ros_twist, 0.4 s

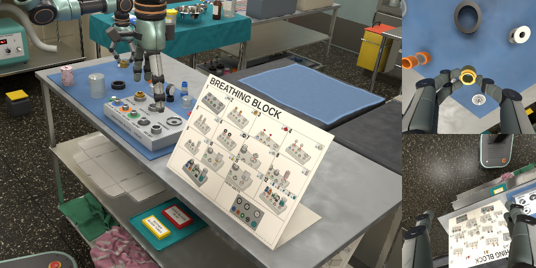R 409 -384 364, 0 0 -100, 0 100 0, 126, tips 0 -75 146, 12 74 147, -12 74 147. L 518 512 79, 0 0 -100, -89 46 0, 23, tips 0 20 145, 12 -22 147, -12 -19 146. Base. Camera 216 -1167 736, 32 80 -51, 94 -34 6

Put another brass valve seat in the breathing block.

right_twist: {linear: {x: 0.000, y: 0.000, z: 0.000}, angular: {x: 0.00, y: 0.00, z: 0.00}}
right_gripper: {position: 0.126}
right_thumb: {thumb_x: 0.000, thumb_y: 0.000, thumb_z: 0.000}
right_index: {index_x: 0.000, index_y: 0.000, index_z: 0.000}
right_middle: {middle_x: 0.000, middle_y: 0.000, middle_z: 0.000}
left_twist: {linear: {x: 0.000, y: 0.001, z: 0.009}, angular: {x: 0.00, y: 0.00, z: 0.00}}
left_gripper: {position: 0.008}
left_thumb: {thumb_x: 0.000, thumb_y: -0.008, thumb_z: -0.004}
left_index: {index_x: 0.000, index_y: 0.002, index_z: -0.002}
left_middle: {middle_x: 0.000, middle_y: 0.003, middle_z: -0.003}
cmd_vel: {linear: {x: 0.000, y: 0.000}, angular: {z: 0.000}}
